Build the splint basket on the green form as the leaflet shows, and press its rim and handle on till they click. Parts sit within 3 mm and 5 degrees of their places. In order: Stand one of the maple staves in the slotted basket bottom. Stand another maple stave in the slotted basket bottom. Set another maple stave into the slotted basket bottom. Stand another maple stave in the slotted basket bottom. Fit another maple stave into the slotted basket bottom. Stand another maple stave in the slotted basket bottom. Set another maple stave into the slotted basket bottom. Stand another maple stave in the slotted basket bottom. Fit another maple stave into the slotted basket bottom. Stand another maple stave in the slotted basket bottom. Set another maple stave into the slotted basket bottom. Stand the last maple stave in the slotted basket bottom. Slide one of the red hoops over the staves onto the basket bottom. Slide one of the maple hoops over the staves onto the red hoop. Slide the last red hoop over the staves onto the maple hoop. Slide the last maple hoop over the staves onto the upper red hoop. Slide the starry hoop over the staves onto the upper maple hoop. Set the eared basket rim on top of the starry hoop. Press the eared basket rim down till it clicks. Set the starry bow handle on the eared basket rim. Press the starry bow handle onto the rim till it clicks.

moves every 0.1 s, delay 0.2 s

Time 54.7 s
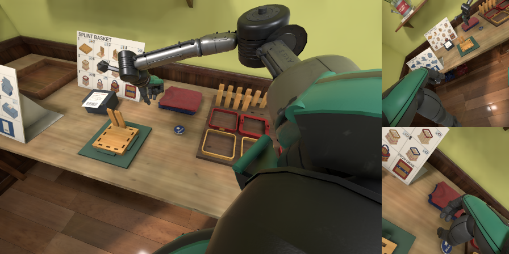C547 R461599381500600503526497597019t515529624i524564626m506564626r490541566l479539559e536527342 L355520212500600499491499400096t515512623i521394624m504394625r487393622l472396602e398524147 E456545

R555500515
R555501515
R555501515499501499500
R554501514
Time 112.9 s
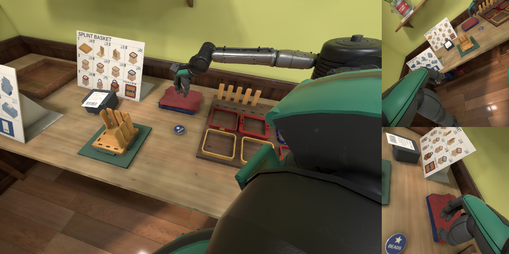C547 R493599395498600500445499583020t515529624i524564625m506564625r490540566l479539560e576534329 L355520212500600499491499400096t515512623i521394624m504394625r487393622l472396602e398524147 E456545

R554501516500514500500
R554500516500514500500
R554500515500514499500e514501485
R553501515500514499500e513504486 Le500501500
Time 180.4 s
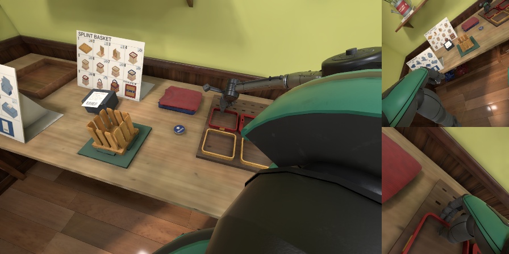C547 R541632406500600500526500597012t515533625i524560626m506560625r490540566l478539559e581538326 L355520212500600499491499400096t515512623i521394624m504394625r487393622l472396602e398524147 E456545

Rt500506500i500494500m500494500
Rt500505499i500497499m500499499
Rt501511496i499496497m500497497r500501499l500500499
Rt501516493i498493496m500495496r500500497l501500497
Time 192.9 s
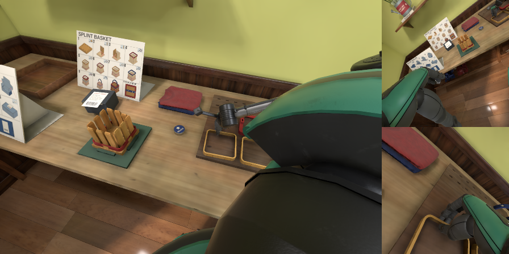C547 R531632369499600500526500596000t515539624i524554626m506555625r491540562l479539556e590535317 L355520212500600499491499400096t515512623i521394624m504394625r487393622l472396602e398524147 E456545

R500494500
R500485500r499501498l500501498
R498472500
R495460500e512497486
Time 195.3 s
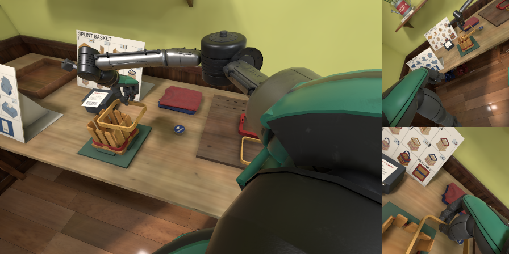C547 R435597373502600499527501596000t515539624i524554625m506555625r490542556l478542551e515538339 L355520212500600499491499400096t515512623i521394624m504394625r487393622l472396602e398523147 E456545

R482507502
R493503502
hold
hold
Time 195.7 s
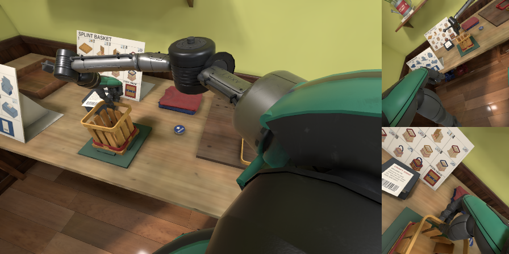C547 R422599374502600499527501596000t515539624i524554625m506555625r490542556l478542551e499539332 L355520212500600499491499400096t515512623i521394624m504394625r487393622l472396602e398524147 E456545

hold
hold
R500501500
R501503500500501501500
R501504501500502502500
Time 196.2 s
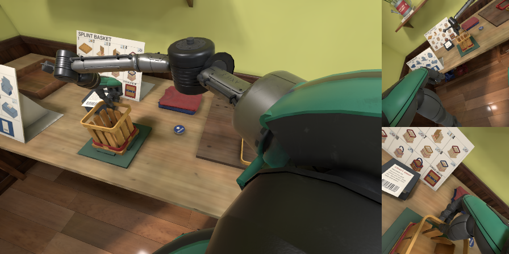C547 R422600374501600499527500596000t515539624i524554625m506555625r490542556l478542551e498539332 L355520212500600499491499400096t515512623i521394624m504394625r487393622l472396602e398524147 E456545

R500505501500503502500
R500506500499503502500
R500506500499503501500
R500505500500502501500
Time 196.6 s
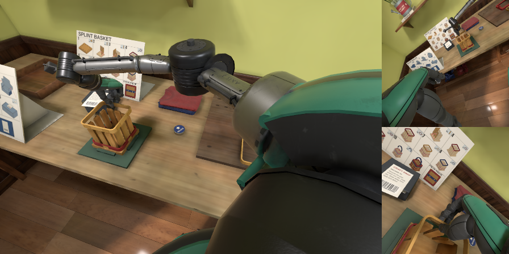C547 R422601374499600499530501596000t515539624i524554625m506555625r490542556l478542551e498540332 L355520212500600499491499400096t515512623i521394624m504394625r487393622l472396602e398524147 E456545

R499505500
R500505500
R500506500
R500506500
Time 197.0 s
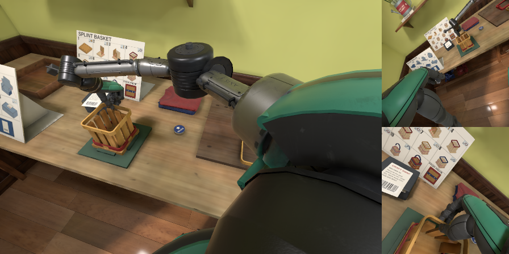C547 R422604374498600499532502595000t515539624i524554625m506555625r490542556l478542551e498541331 L355520212500600499491499400096t515512623i521394624m504394625r487393622l472396602e398524147 E456545

R501506500
R501505500t503515494m500493496r500501499
R500505500
R500506499
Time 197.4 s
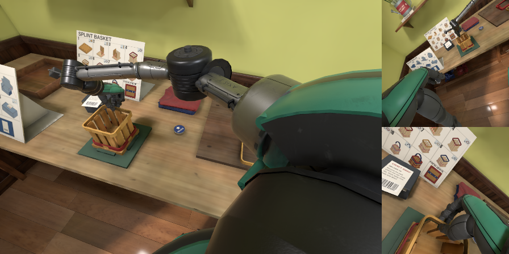C547 R422606374498600499532502595000t515539624i524554625m506555625r490542556l478542551e498543331 L355520212500600499491499400096t515512623i521394624m504394625r487393622l472396602e398524147 E456545

hold
R500501500
hold
hold
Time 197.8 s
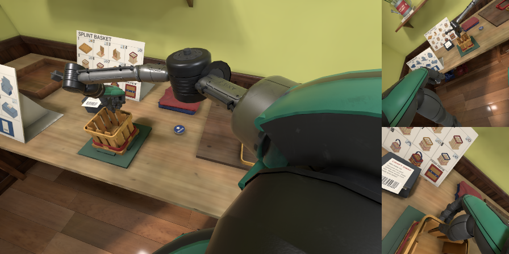C547 R422609374498600499532502595000t515539624i524554625m507554624r490543556l478542551e497544331 L355520212500600499491499400096t515512623i521394624m504394625r487393622l472396602e398524147 E456545

hold
hold
hold
R500506499
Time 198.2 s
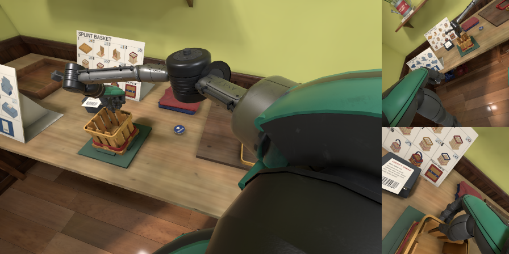C547 R422609374498600499532502595000t515539624i524554625m507554624r490543556l478542551e497544331 L355520212500600499491499400096t515512623i521394624m504394625r487393622l472396602e398524147 E456545

R500512499500499500500
R500516499
R500516499
R500516499500499500500
R500515499t502511496i499495498m499495498
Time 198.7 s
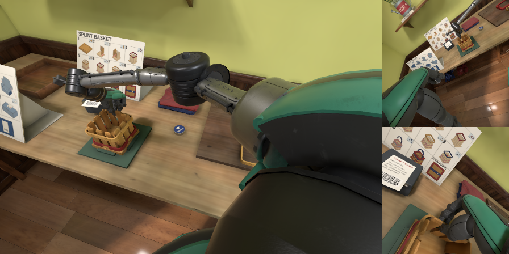C547 R422613374498600499531502595000t515539624i524554625m507554624r490543556l478542551e497546330 L355520212500600499491499400096t515512623i521394624m504394625r487393622l472396602e398524147 E456545

R500509499t501504499i500498499m500498499
Rt500499500i500501500m500501500
Rt500499500i500501500
Rt500499500i500502500m500502500
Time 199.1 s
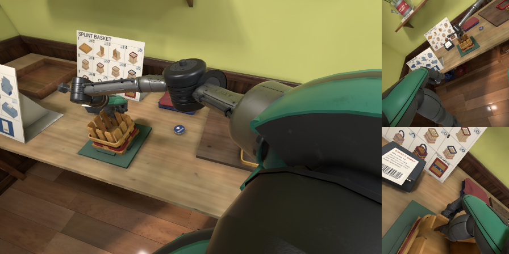C547 R422619373498600499531502595001t516538624i524554625m506555625r490543555l478542551e496549329 L355520212500600499491499400096t515512623i521394624m504394625r487393622l472396602e398524147 E456545

Rt500499500i500503500m500503500
Rt500496499i500506500m500505500r500499502l500499501
Rl500498504
Rt500497500r500499505l500499503
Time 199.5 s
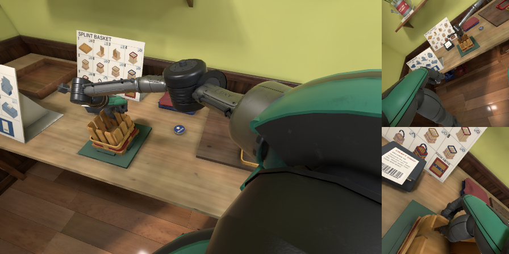C547 R422619373498600499531502595006t515536625i524556625m507557625r490543555l478542551e496549329 L355520212500600499491499400096t515512623i521394624m504394625r487393622l472396602e398524147 E456545

Rm500501501l501498503
R500498500t500497501i500503500m500503501r500499506l501499504
R500490499t500497500m500503500r500499505
R500478499r500499505l500501503e504487505
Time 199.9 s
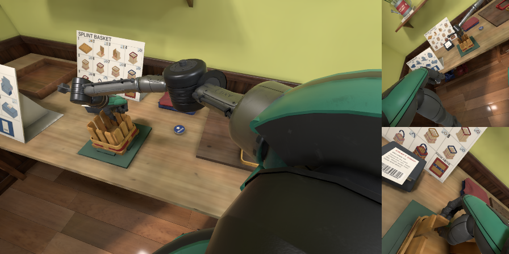C547 R422619373498600499531502595014t515532624i524561625m507561625r490542560l478540555e496549329 L355520212500600499491499400096t515512623i521394624m504394625r487393622l472396602e398524147 E456545

R500462499r500500502l500500502e506479507
R503452500t500503500i500497500m500497500r500500501e510476510
R516456499t500505499i499498499m500499499e522479515
R531469498t500502500i499498500m500499500
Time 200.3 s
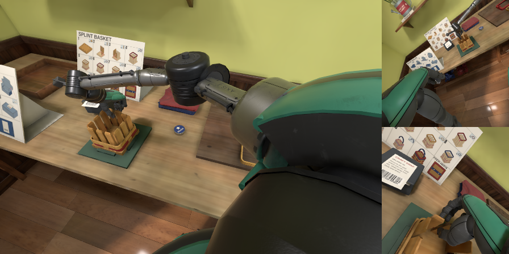C547 R422610373498600499531502595019t515530624i524564625m507564625r490540566l478539559e497544330 L355520212500600499491499400096t515512623i521394624m504394625r487393622l472396602e398524147 E456545

R544484497t500502500i499498500m500499500
R554499496t500507498i500496499m499496499r500500498l500501498
R558506495t500501500i500499500m499500500r499500500l501500500
R558508495t500498501m500500501r500500501e557498509
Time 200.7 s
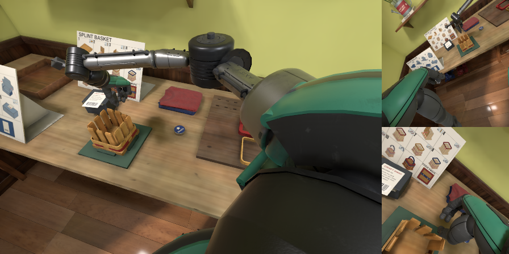C547 R432597372497600499530501595014t515533624i523561625m507562625r490540566l478539560e511538338 L355520212500600499491499400096t515512623i521394624m504394625r487393622l472396602e398524147 E456545

R557508495l500500501
R557508495499499499500
R558508495
R558507495
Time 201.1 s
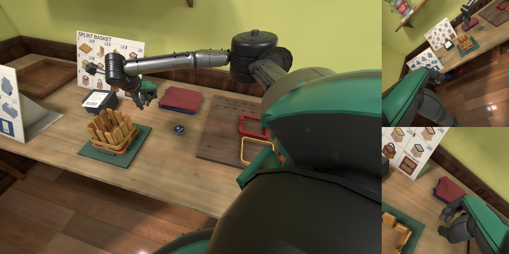C547 R456599370497600499530501595012t515533624i523560625m506561625r490540566l479539559e535537342 L355520212500600499491499400096t515512623i521394624m504394625r487393622l472396602e398524147 E456545

R558507495
R557507495
R556507495
R557507494500500499500
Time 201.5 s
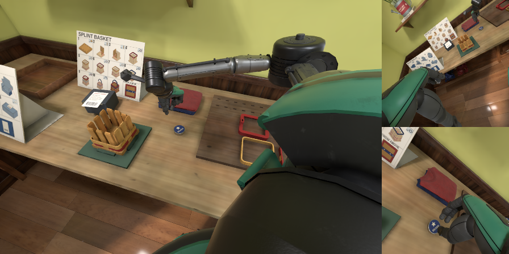C547 R480602368498600499530502596013t515533625i523560625m506561625r490540566l478539559e558537338 L355520212500600499491499400096t515512623i521394624m504394625r487393622l472396602e398524147 E456545

R557507494
R557507493
R556506492
R556506492500499499500e541492455
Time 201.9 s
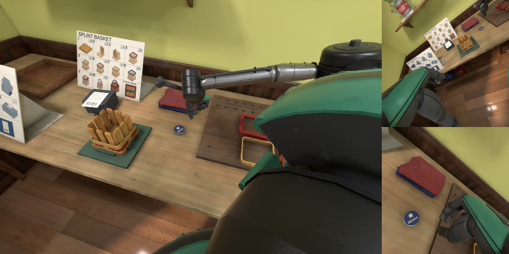C547 R504605366498600499529501596013t515533625i523560625m506561625r490540566l478539559e580536327 L355520212500600499491499400096t515512623i521394624m504394625r487393622l472396602e398524147 E456545

R556507492e537492451
R556507491e531491449
R556506490e527487447
R556506489
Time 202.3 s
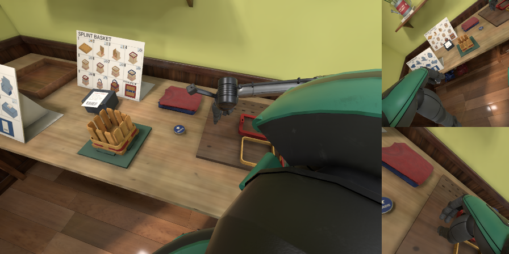C547 R527608363499600500528501596013t515533625i523560625m506561625r490540566l478539559e597532308 L355520212500600499491499400096t515512623i521394624m504394625r487393622l472396602e398524147 E456545

R556507489
R556507489
R556506489
R556506490e502486460
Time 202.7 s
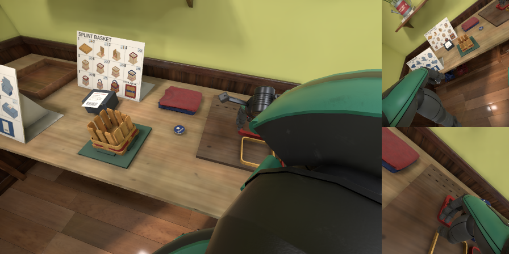C547 R551611358499600500528501596013t515533625i523560625m506561625r490540566l478539559e606526286 L355520212500600499491499400096t515512623i521394624m504394625r487393622l472396602e398524147 E456545

R556507490500499500500e499484466
R557507489e495476478
R556506489e494474487
R555506489501500499500e493475495
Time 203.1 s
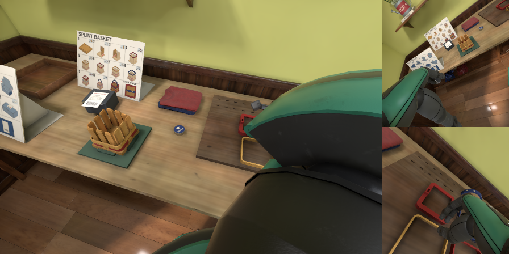C547 R574614354499600500528501596013t515533625i523560625m506561625r490540566l478539559e607519270 L355520212500600499491499400096t515512623i521394624m504394625r487393622l472396602e398524147 E456545

R553508490
R548512491
R533516494
R518520496
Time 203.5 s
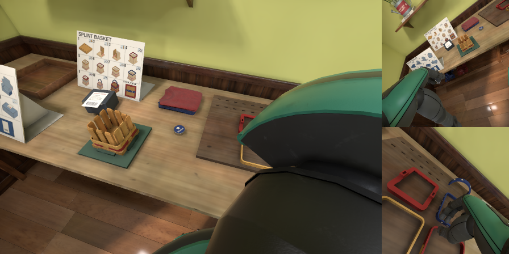C547 R598617349499600500527500596013t515533625i523560625m506561625r490540566l478539559e604509266 L355520212500600499491499400096t515512623i521394624m504394625r487393622l472396602e398524147 E456545

R506514499
R501505500
hold
hold
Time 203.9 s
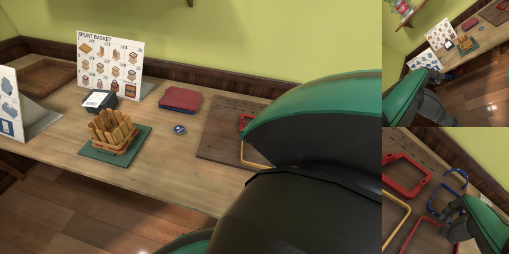C547 R607623348499600501527500596013t515533625i523560625m506561625r490540566l478539559e606514266 L355520212500600499491499400096t515512623i521394624m504394625r487393622l472396602e397524147 E456545

hold
hold
R500508502499499500500
R500517503
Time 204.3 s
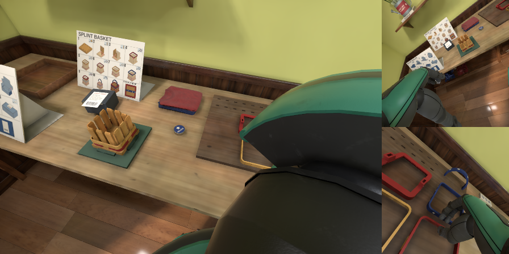C547 R607623348500600501528500596013t515533625i523560625m506561625r490540566l478539559e606514265 L355520212500600499491499400096t515512623i521394624m504394625r487393622l472396602e398524147 E456545

R500522502500499500500
R501520500
R500512500
R500505499
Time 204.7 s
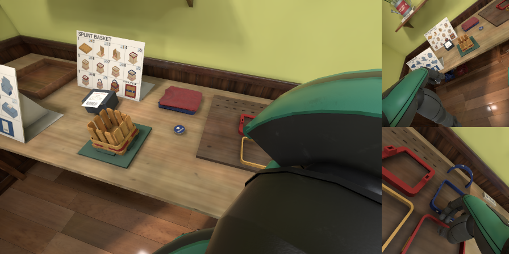C547 R607630348499600500526500596013t515533625i523560625m506561625r490540566l478539559e607519267 L355520212500600499491499400096t515512623i521394624m504394625r487393622l472396602e398524147 E456545

R500505499499500500500t500506500i500495500m500497501
hold
Rt500506500i500495500m500496501
Rt500504500i500495500
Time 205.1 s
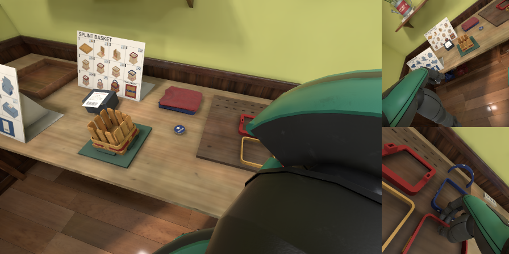C547 R607631349500600501526499596007t515536625i523558626m506557625r490540566l478539559e608522267 L355520212500600499491499400096t515512623i521394624m504394625r487393622l472396602e398524148 E456545

Rt500501499i500495500m500503501
Rt500508498i500498499m500500499r500500499
Rt501514495i499497497m500497498r500500497l501500498
Rt502519494i498495497m500495498
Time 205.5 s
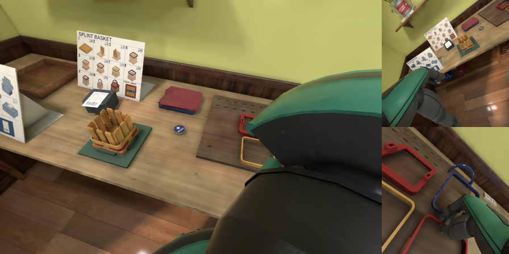C547 R607631349500600501526499596002t515536625i524554626m506554624r490540566l478539559e608522266 L355520212500600499491499400096t515512623i521394624m504394625r487393622l472396602e398524148 E456545

Rt502517494r500500497l501500497
Ri499493498r500500497
Rt501515494i499492497l500500498
Rr500500497l500500498
